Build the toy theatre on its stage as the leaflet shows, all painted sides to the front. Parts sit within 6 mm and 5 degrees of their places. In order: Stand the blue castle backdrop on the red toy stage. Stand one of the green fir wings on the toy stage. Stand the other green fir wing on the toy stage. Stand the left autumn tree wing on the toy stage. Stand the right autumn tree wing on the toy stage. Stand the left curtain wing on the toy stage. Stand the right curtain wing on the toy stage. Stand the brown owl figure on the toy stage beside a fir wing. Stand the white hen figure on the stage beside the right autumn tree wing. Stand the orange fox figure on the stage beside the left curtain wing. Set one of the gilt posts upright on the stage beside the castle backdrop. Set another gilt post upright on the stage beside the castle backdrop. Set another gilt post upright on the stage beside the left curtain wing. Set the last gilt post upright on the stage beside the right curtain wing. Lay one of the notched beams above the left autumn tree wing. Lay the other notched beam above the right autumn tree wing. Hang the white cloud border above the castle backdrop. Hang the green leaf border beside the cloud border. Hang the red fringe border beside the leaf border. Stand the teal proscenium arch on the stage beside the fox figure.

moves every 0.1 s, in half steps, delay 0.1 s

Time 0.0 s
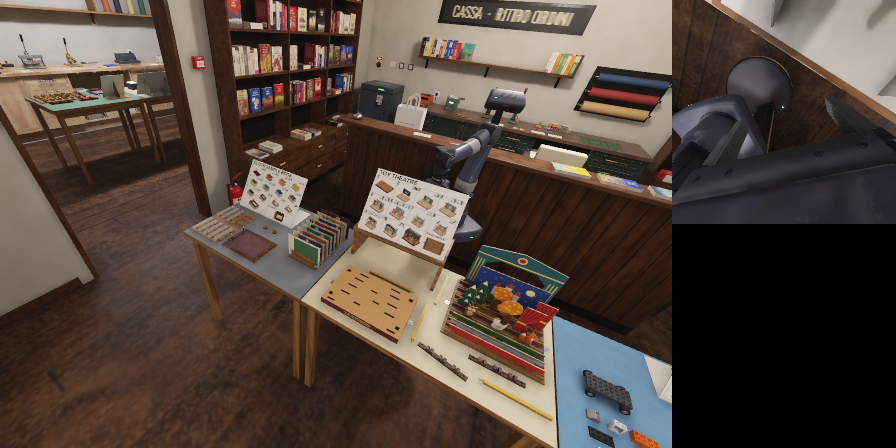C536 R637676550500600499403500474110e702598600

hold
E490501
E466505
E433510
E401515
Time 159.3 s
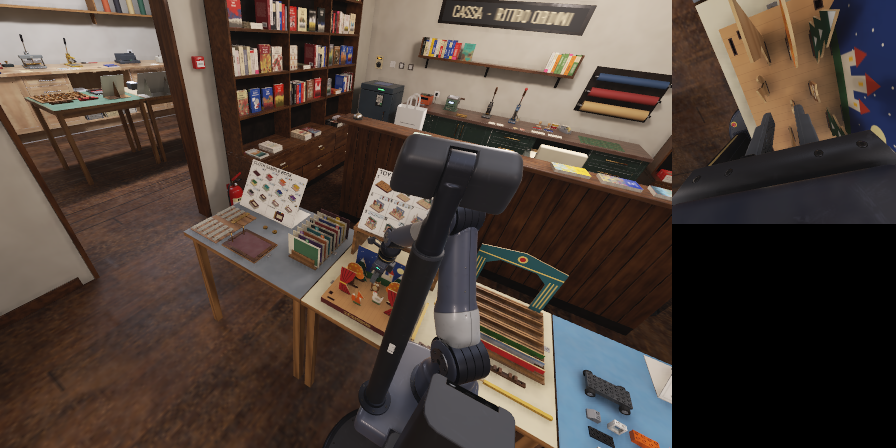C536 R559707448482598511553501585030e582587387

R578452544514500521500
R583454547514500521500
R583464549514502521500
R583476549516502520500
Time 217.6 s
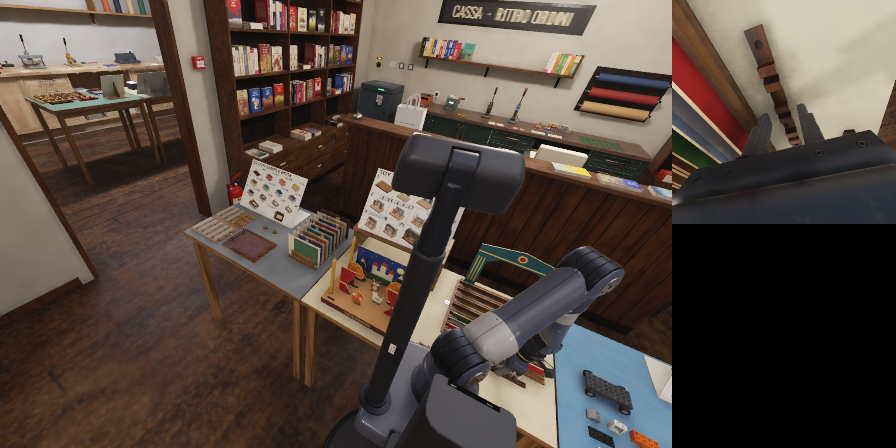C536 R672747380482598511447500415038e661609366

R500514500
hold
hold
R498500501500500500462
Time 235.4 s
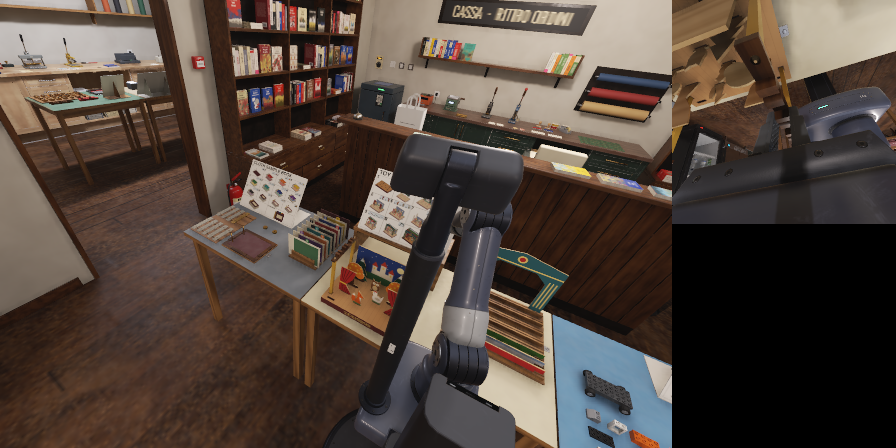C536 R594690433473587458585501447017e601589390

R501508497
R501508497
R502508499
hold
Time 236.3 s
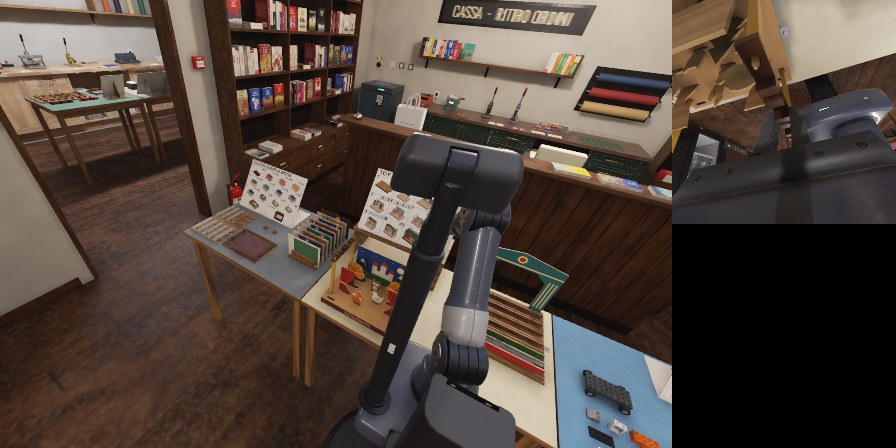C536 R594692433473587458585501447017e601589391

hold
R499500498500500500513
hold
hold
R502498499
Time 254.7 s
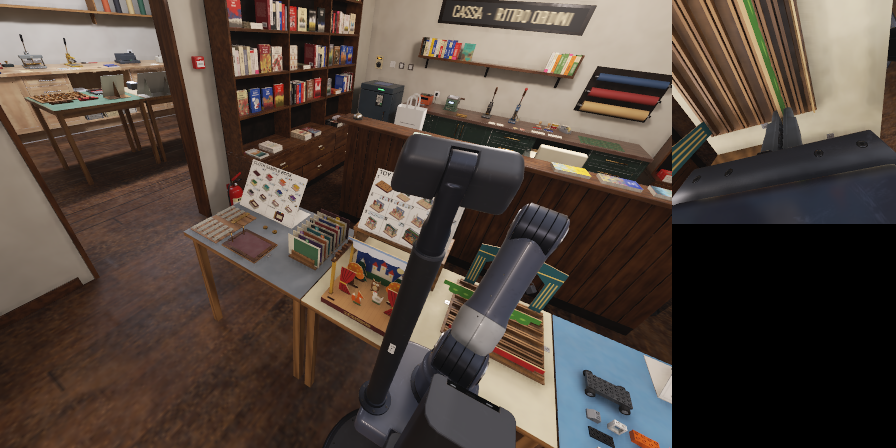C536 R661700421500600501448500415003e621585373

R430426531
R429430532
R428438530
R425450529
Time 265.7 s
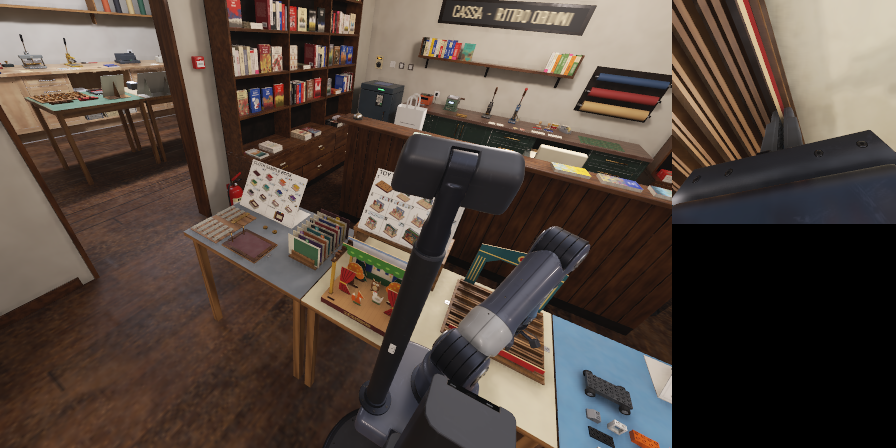C536 R673742397500600501447501415004e649604380

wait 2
R500486500
R500470500
R497454499
R494442500
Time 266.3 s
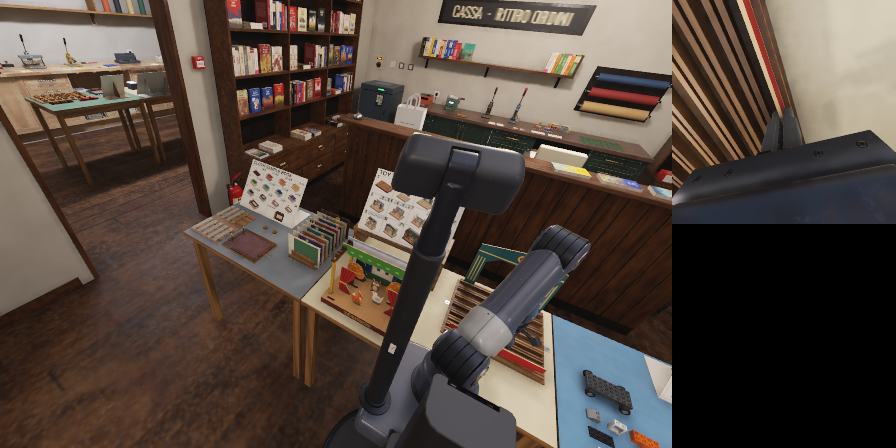C536 R673739397500600501447501415003e647602379

R479428501
R461416503
R447412506
R439412507
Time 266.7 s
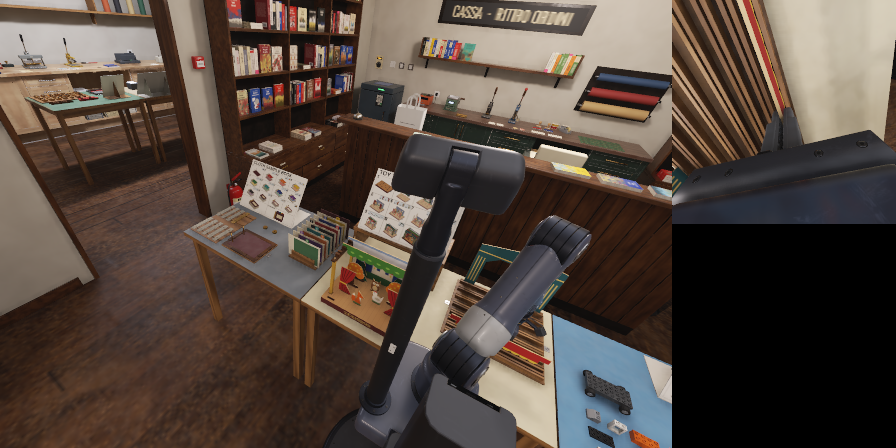C536 R669724398500600501447501415003e636591373

R435416508
R431418510
R429420510
R429422510
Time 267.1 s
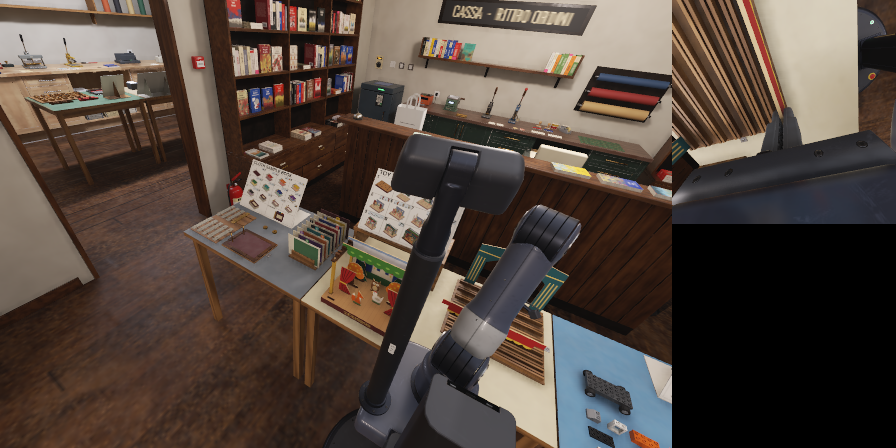C536 R654705400500600501447501415003e616580363

R426426514
R425428516
R424432519
R425440523
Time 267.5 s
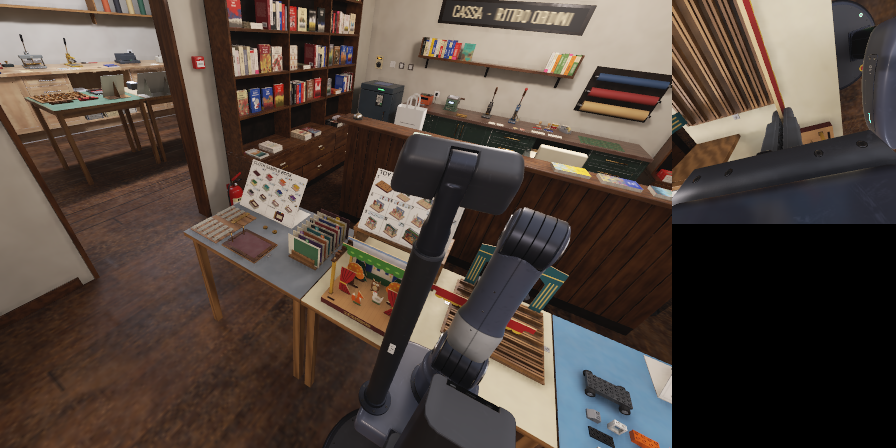C536 R638688402500600501448501415003e599575350

R425450529
R427462533499500503500
R420472537
R412476544
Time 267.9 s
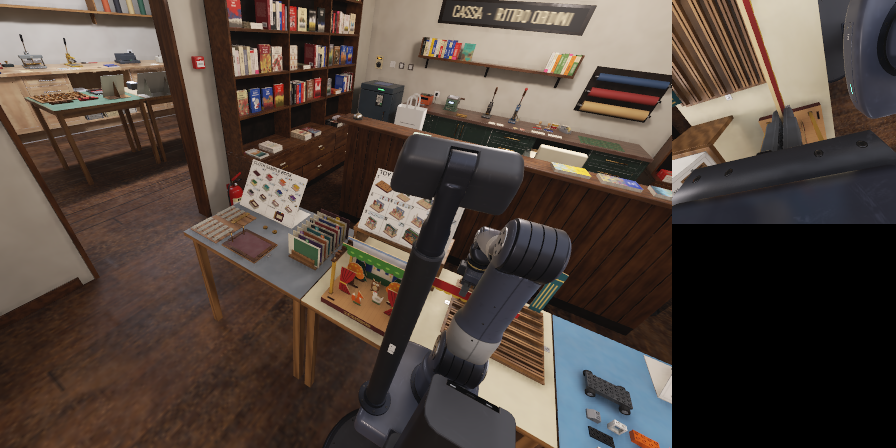C536 R621677408500600501448501415003e593575341

R407480548
R408486550
R406490551
R405494549
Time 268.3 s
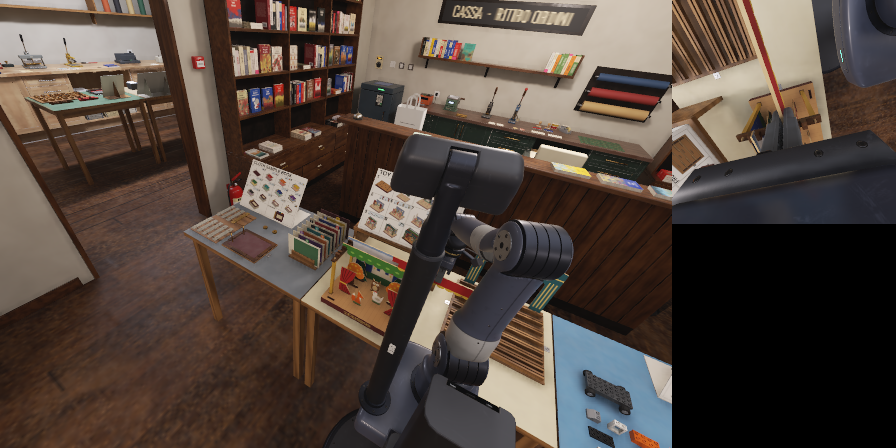C536 R601673418500600500448500415003e594575343

R404496552
R404498552
R404500551
R404502551
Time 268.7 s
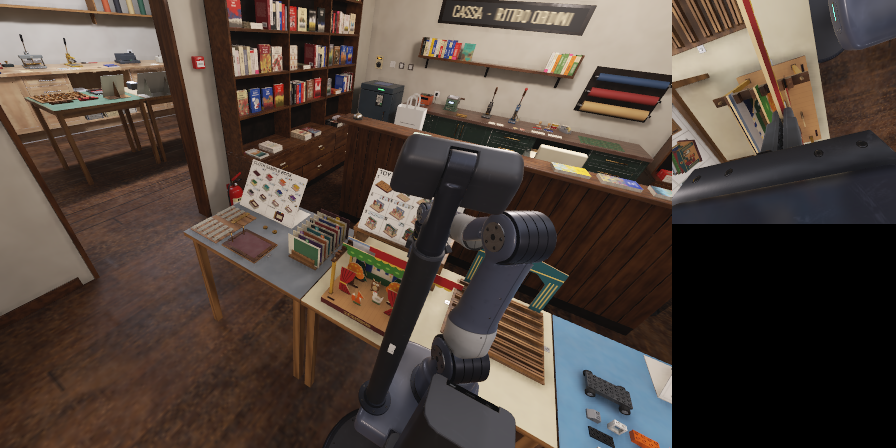C536 R581671428500600500448500415003e592576353

R404510551
R409520549
R429532538
R452540526
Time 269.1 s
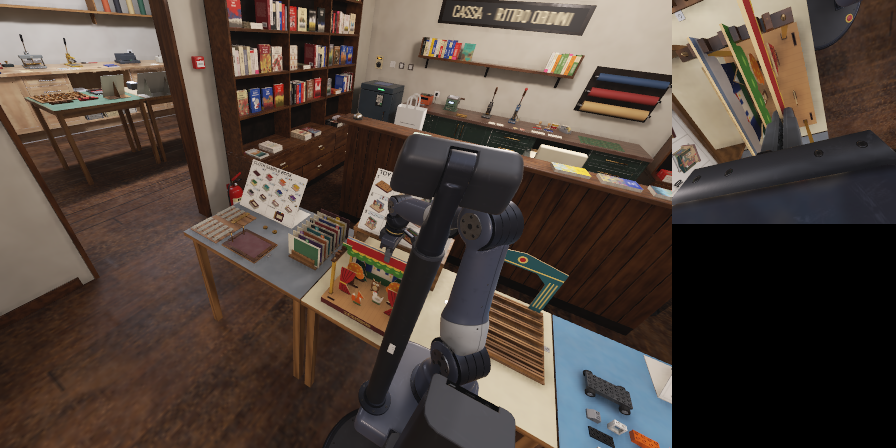C536 R560673438499600500448500415003e586578366

R474542516
R491542505
R500536500
R502530499
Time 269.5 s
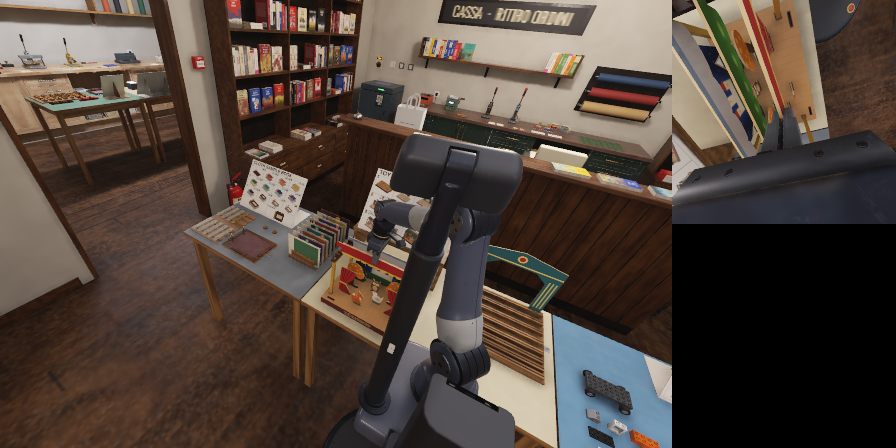C536 R553682442499600500448499415003e581581374

R500516500
hold
hold
hold
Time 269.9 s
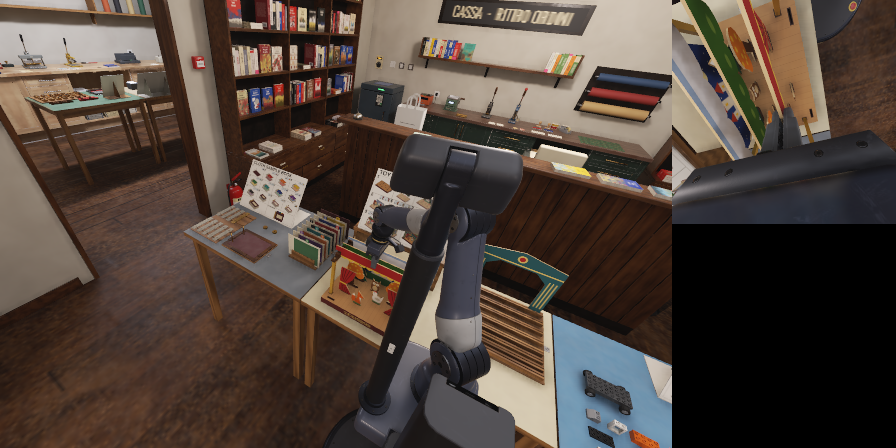C536 R553687442499600500448500415003e581582376

hold
hold
R503500497
hold
R504498499
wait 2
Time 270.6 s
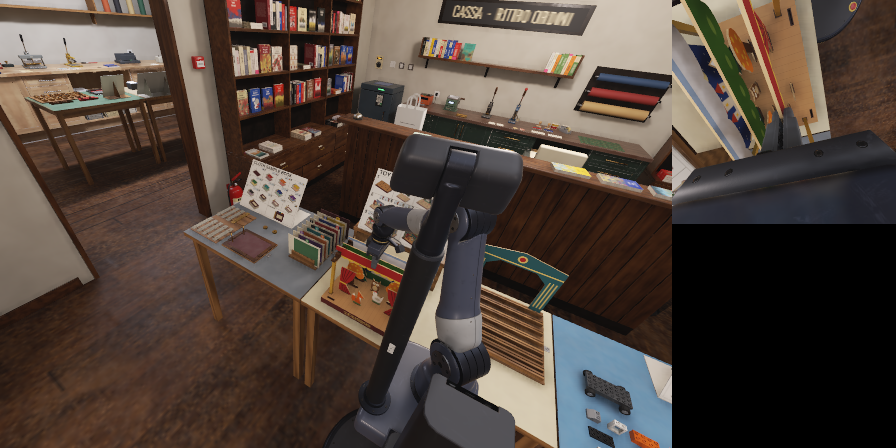C536 R553687442499600500448500415003e581582376

hold
R503502497
R503504497
R503506497
R501508497
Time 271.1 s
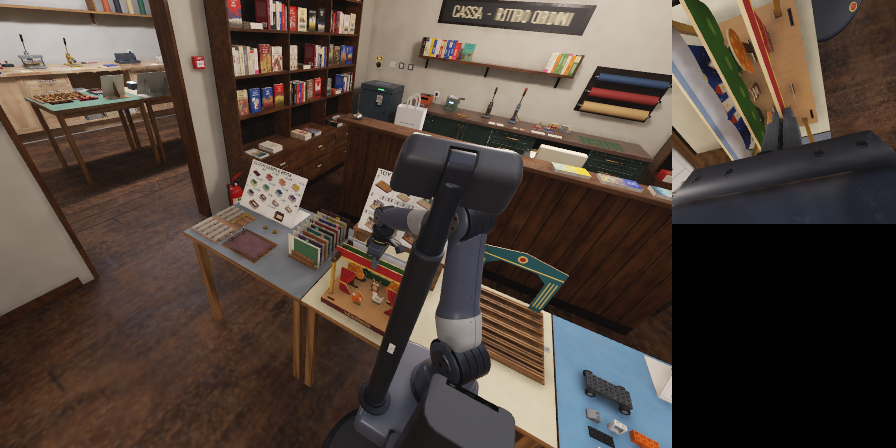C536 R553687442499600500448500415003e581582376

R501508497
R501508497
R502508499
R502508499
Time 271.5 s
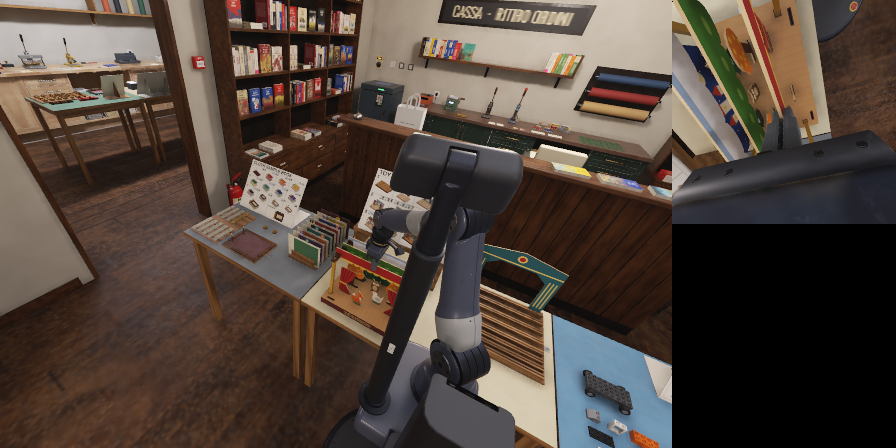C536 R553690442499600500448499415003e580583377

R502508499
R501508497
R501510497
R501508497
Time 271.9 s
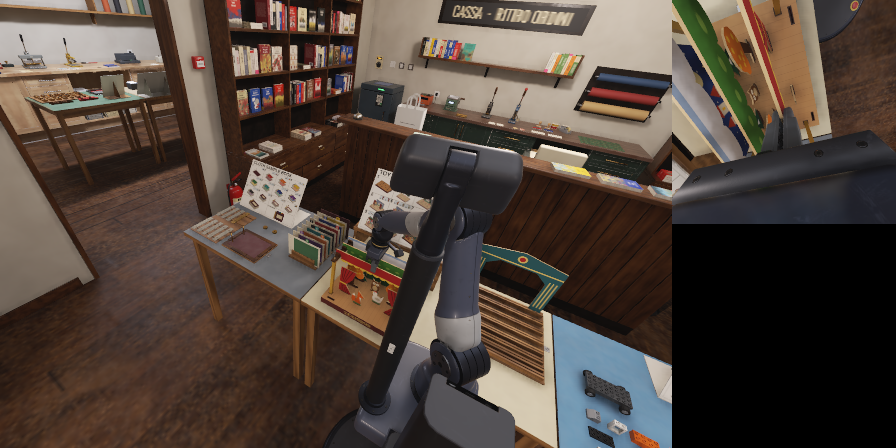C536 R553692442499600500448500415003e580583378

R502504499
R502498499
hold
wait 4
R501500497500500500513
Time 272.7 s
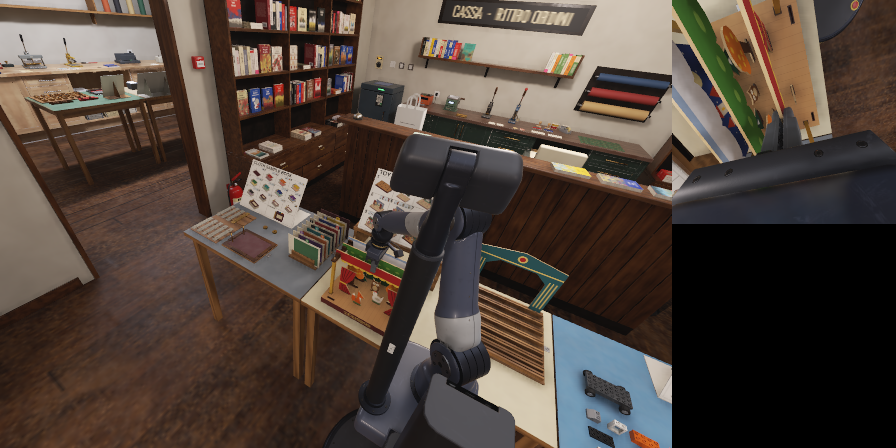C536 R553692442499600500448500415003e580583378

hold
hold
hold
R502492499
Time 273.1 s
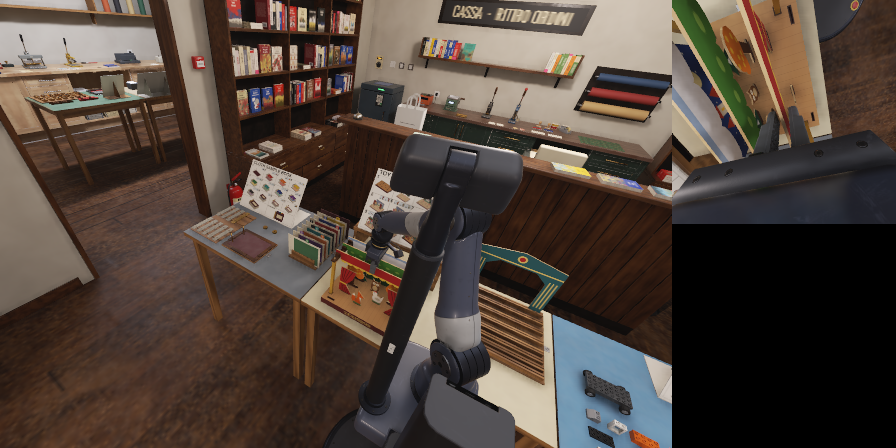C536 R553692442499600500448500415016e580583379

R502480499
R503464497500500500508
R501448497
R501442497
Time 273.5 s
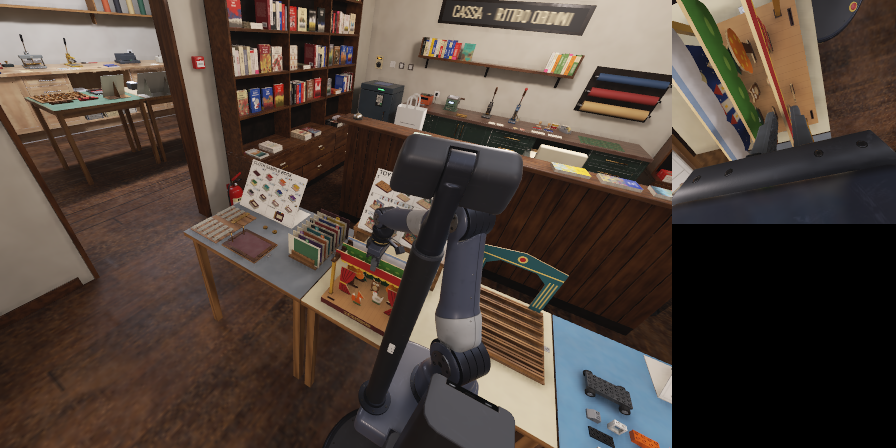C536 R553687442499600500448499415024e581582376

R501448497
R502464499
R502482499
hold
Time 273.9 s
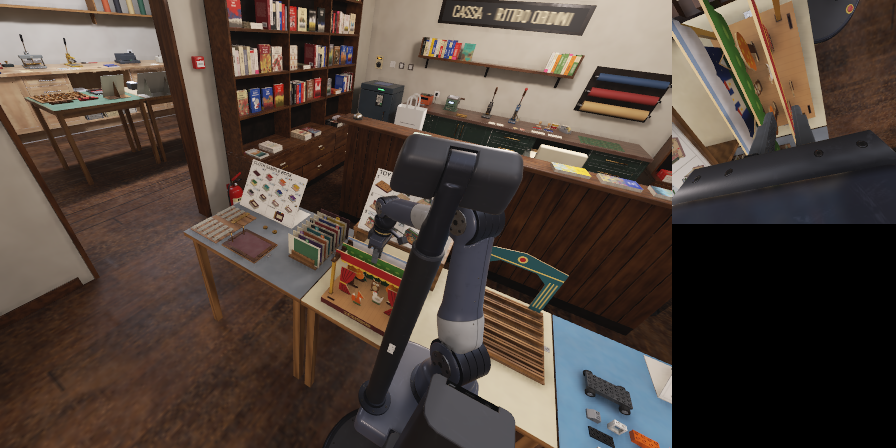C536 R553677442499600500448500415024e582581372

hold
B501499500
B507495496
B516487490
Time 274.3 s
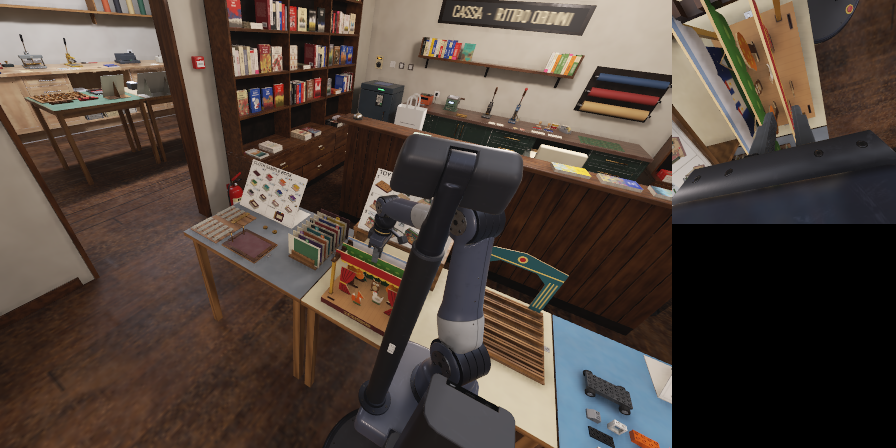C536 R553677442499600500448500415024e583580372

B522482487
B520485489
hold
hold
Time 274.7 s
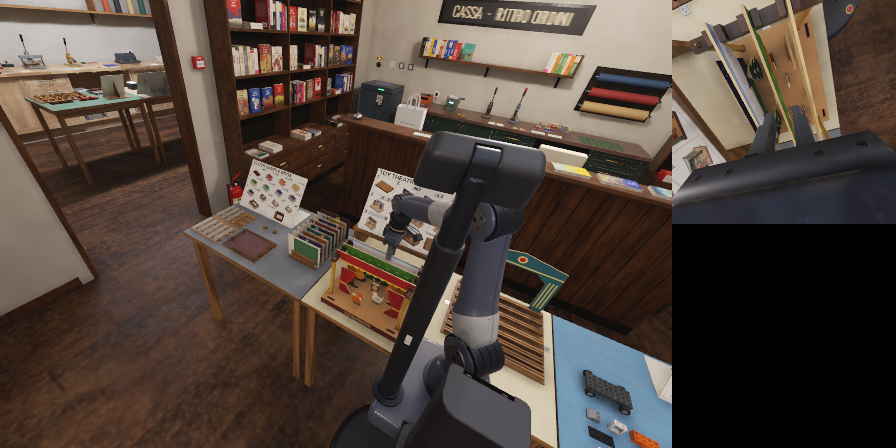C536 R568677447498600500445499417024e593580375

hold
hold
hold
hold
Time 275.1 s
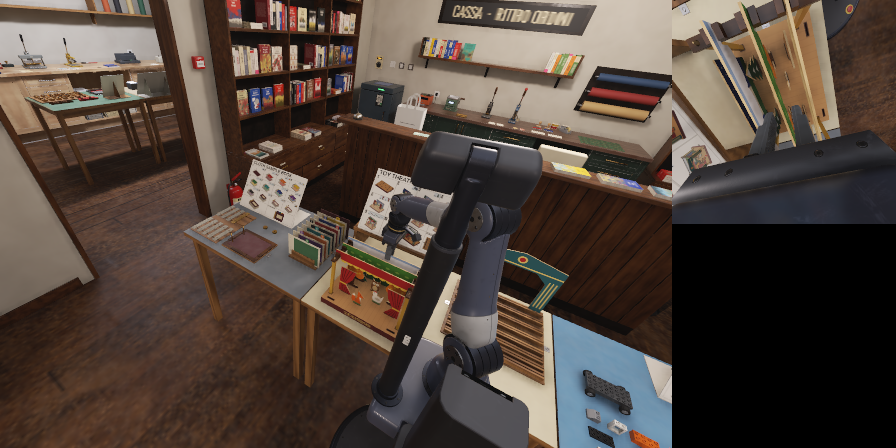C536 R566677447499600500445499417024e593580376

hold
R530496501
R562494505
R587492508
